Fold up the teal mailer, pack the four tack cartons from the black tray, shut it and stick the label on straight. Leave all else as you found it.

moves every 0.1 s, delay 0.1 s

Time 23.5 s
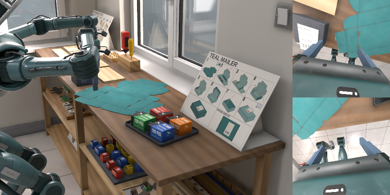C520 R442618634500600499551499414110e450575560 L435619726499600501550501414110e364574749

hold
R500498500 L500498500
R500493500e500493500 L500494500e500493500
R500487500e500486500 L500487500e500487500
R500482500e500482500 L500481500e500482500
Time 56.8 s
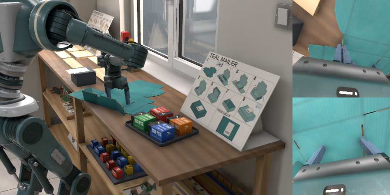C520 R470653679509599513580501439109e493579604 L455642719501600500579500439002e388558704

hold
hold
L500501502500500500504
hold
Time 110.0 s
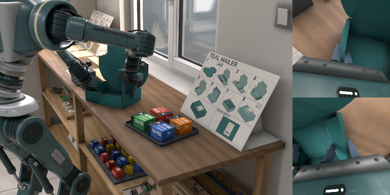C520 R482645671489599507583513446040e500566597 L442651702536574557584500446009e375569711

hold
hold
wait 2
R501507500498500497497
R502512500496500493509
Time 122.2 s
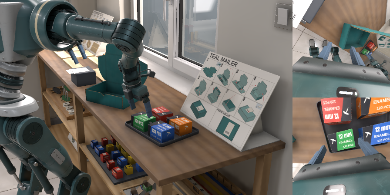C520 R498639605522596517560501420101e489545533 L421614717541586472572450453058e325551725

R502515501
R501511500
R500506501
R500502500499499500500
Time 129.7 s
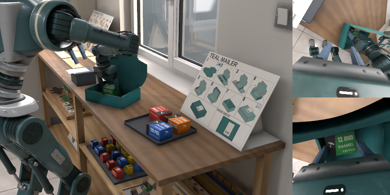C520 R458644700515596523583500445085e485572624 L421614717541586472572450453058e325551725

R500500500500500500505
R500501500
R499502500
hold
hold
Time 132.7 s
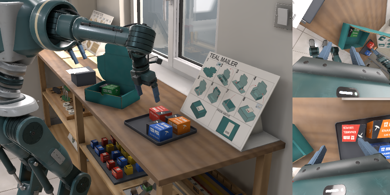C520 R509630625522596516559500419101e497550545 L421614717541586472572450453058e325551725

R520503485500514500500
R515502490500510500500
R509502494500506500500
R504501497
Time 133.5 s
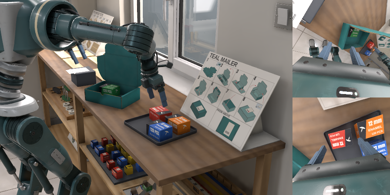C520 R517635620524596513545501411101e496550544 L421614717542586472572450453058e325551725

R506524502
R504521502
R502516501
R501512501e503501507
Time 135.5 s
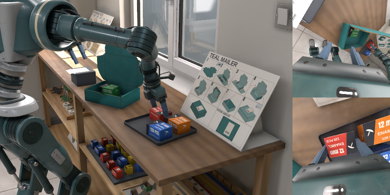C520 R518644620524596512545500411085e498553549 L421614717541586472572450453058e325551725

R500500500
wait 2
R500487500
R500474500
R499464500
R496461502500498500500
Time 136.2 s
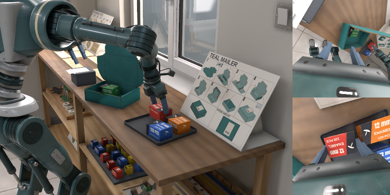C520 R518634620524596512545500411085e497550545 L421614717541586472572450453058e325551725

R487469508500492500500
R478481514500487500500
R473490518500484500500
R471496521501483500500
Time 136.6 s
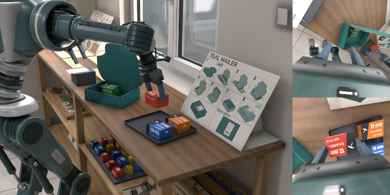C520 R511625625522596515557500418085e497549545 L421614717541586472572450453058e325551725

R470500524500482500500
R469501528500483501500
R469501535500486501500e511507534
R470501540501489500500e511507542
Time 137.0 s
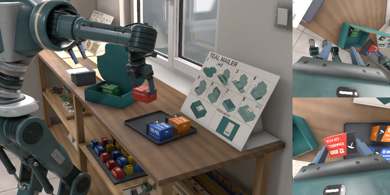C520 R498625637517596521577500436085e501552556 L421614717541586472572450453058e325551725

R474501544501492500500
R477502545500495500500
R479502547
R481503547500499500500
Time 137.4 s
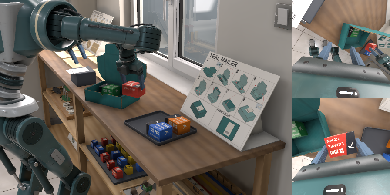C520 R487625656515596523583500445085e504557578 L421614717541586472572450453058e325551725

R482503547
R482502546
R484502540e489504542
R487502533e490501533
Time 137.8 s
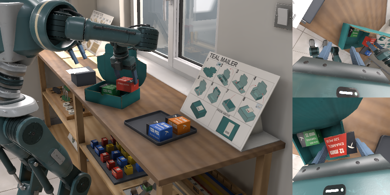C520 R479627677515596522584500445085e501560599 L421614717541587472572450453058e325551725

R492501523 L500500500
R495500513
R498499506
hold
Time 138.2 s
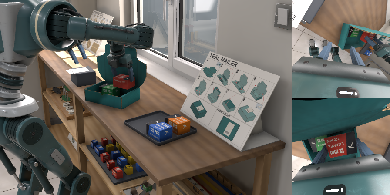C520 R476627686515596522584500445085e499561606 L421614717541586472572450453058e325551725

hold
R500500499
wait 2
R500506503500499500500
R500513506
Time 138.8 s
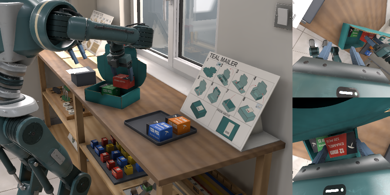C520 R476627687515596523584500445085e498562607 L421614717541586472572450453058e325551725

R501517505500499500500
R501517503
R500516501
R500514501
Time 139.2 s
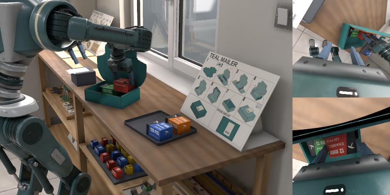C520 R477636689515596523584500446085e497565608 L421614717541586472572450453058e325551725

R501511501
R501508501
R503504500
R505501499
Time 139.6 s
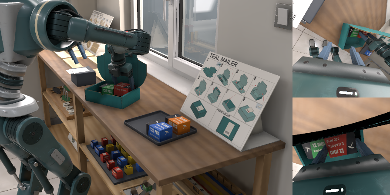C520 R477639689515596523584500446085e496567608 L421614717541586472572450453058e325551725

R506500498
R505501498
R502504499
R501508499
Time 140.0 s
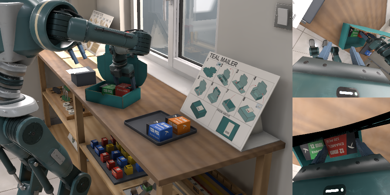C520 R479640688515596523584500446085e496568607 L421614717541586472572450453058e325551725

R500510500
R500510500
R500508500
R499505500
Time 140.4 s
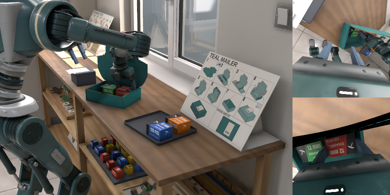C520 R479644688515596523584500446085e496569608 L421614717541586472572450453058e325551725

hold
R500504499
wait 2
R500500500500500500500
hold
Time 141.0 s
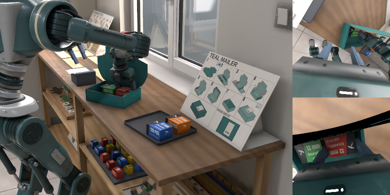C520 R479644688515596524584500446085e496570607 L421614717541586472572450453058e325551725

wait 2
R500501500500500500505
R500503500
R500504499
R500504499
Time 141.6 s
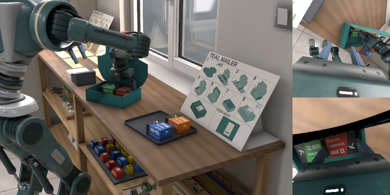C520 R479644689515596524585500447090e495570608 L421614717542586472572450453058e325551725

R500504499499500501500
R500503499
R500499499
R500489499
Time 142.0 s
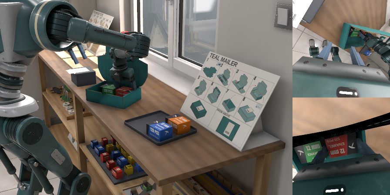C520 R479644688515596523585500447090e495570608 L421614717542586472572450453058e325551725

R500478498
R497471495
R497472487501500500511
R501477472
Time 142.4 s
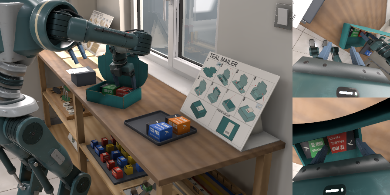C520 R478633685514596524585500447094e498565604 L421614717542586472572450453058e325551725

R506484460e514487464
R512494454e512490458
R516501453e510492452
R517503452e506492451
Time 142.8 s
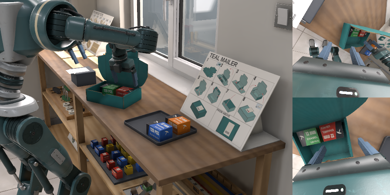C520 R481630668514596524585501447101e503561585 L421614717542586472572450453058e325551725

R517502452499500500500
R517503451
R517503451
R516502452
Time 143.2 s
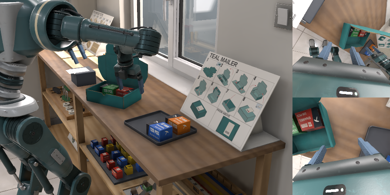C520 R488631646514596523585500447101e502556562 L421614717542586472572450453058e325551725

R516501451
R516500451
R516501451499501500500
R517501452499503500500
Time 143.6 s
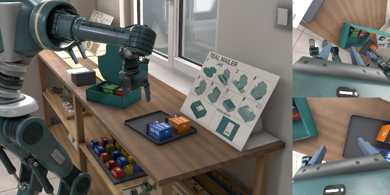C520 R496631622515596523584500446101e494549540 L421614717542586472572450453058e325551725

R518501453500505500500
R519501455500509500500
R520500456499512500500e476487471
R522500459499515500500
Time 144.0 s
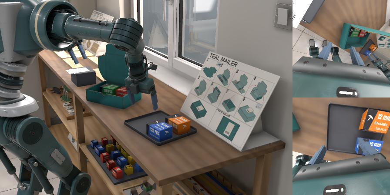C520 R504632601517596521577500436101e483541525 L421614717542586472572450453058e325551725

R522499462500517500500
R519499466500515500500
R515499472500512500500
R510499481499508500500
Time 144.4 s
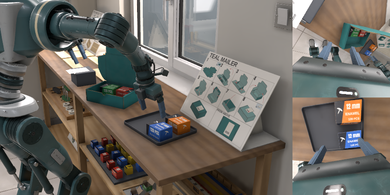C520 R511631587521596517562501421101e475537519 L421614717541586472572450453058e325551725

R506500490499504500500
R503500496
hold
hold
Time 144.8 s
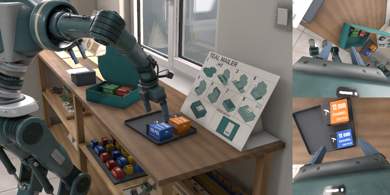C520 R513631583522596516557500418101e474536518 L421614717541586472572450453058e325551725

R501511502
R503522503500501500500
R503524502
R502521501
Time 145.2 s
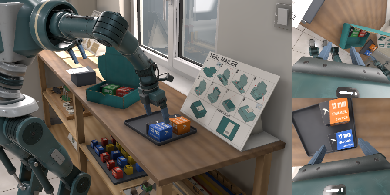C520 R514638584522596515556500417101e479538521 L421614717541586472572450453058e325551725

R501516501
R500512500
R500506500
R500502500
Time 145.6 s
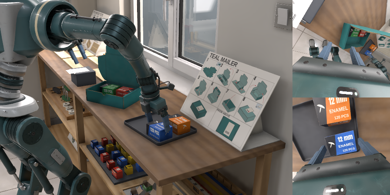C520 R515644584522596515556500417101e482540524 L421614717541586472572450453058e325551725

hold
R500500500500500500497
hold
R500500500500500500497
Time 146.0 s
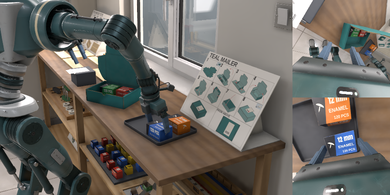C520 R515644584522596515556500417095e482540524 L421614717541586472572450453058e325551725

hold
R500500500500500500497
hold
R500500500500500500497
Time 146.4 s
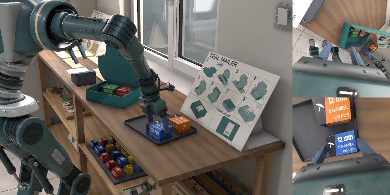C520 R515644584522596515556500417092e482540524 L421614717541586472572450453058e325551725

hold
R500500500500500500497
hold
R500500500500500500497
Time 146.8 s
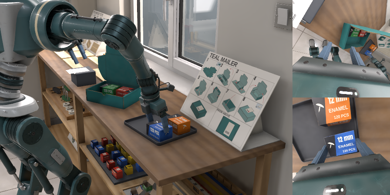C520 R515644584522596515556500417085e482540524 L421614717541586472572450453058e325551725

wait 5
R500487500
R500474500
R499465501e483492485
R497462504500499500500e482494485
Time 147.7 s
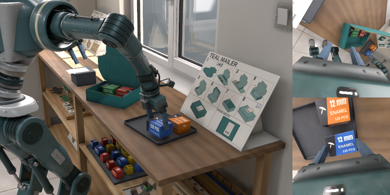C520 R515637584522596515556500417085e477538520 L421614717541586472572450453058e325551725

R490470517500496500500
R482483531500493500500
R478494540501491500500
R476501543501489500500
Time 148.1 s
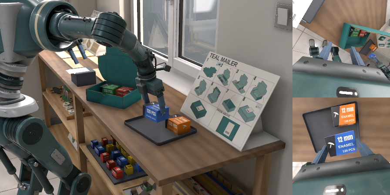C520 R509626594521596517563500422085e479539521 L421614717541586472572450453058e325551725

R475504543500487500500
R474504543500486500500
R475503540501486500500
R475502538501487500500
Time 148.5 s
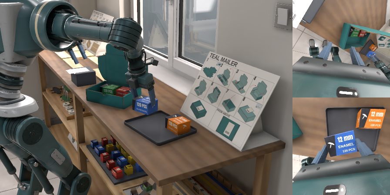C520 R497627615517596522579500438085e490545533 L421614717541586472572450453058e325551725

R473501539500491500500
R472500541500495500500e521517544
R471499542501498500500e519515548
R472499542501499500500
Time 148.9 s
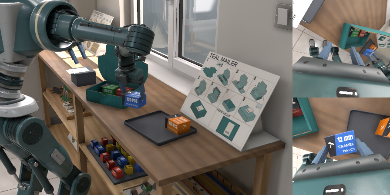C520 R485627633515596523584500446085e500553552 L421614717541586472572450453058e325551725

R471500541
R471499542
R471499542
R471499541e497512556
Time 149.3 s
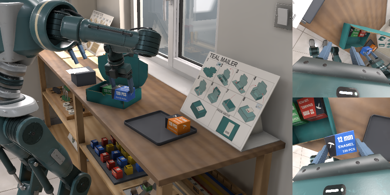C520 R474627650515596523584500447085e503561577 L421614717541587472572450453058e325551725

R470500541e494509554
R470500541e489509553
R470499541e485510550
R471499539e483507546
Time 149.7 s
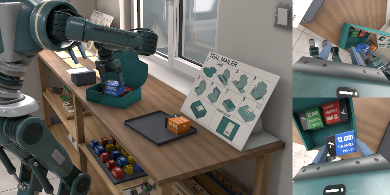C520 R460627671515596523584500446085e499565601 L421614717541587472572450453058e325551725

R474500534
R479500528
R486500519501500501500
R492499511
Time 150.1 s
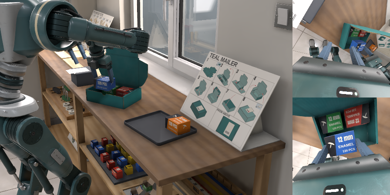C520 R451627684514596523584500446085e493567615 L421614717541586472572450453058e325551725

R496499505
hold
hold
hold
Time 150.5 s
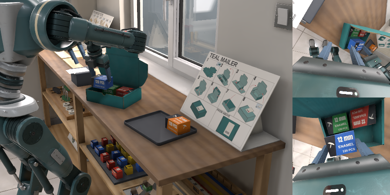C520 R450627685514596523584501446085e492567616 L421614717541586472572450453058e325551725

R501510499
R502519499
R502522500
R501520501
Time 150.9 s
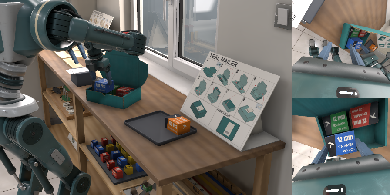C520 R450635685514596523584501446085e491571615 L421614717541586472572450453058e325551725

R500517501
R500514501e497503503
R499510503
R496506504
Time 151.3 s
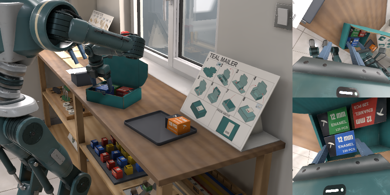C520 R450640686514596523584501446085e490573616 L421614717541586472572450453058e325551725

R496506503
R497507503
R498508502
R498508501
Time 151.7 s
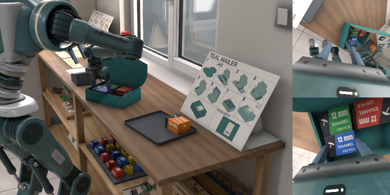C520 R449643687514596523584501446085e488575617 L421614717541586472572450453058e325551725

R499505500
hold
hold
R500500500
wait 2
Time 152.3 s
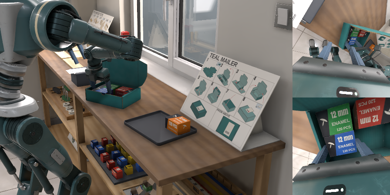C520 R449644687514596524584501447085e488575617 L421614717541586472572450453058e325551725

hold
R500500500500500500505
R500501500
R499502500
hold
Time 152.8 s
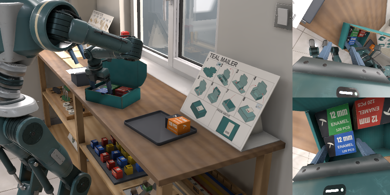C520 R449644687514596524584501446090e488575617 L421614717541586472572450453058e325551725

hold
hold
R499497500
R499487499
R500475499
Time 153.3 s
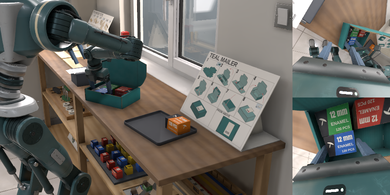C520 R449642687514596524584501447090e489574617 L421614717541586472572450453058e325551725

R500469497
R504471490500500500511
R514479476e518485479
R524487464
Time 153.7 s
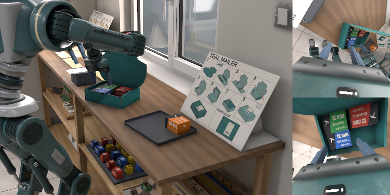C520 R451630681514596524585501447101e494568613 L421614717542586472572450453058e325551725

R528494458
R529499457
R530500458499500499500
R530499458
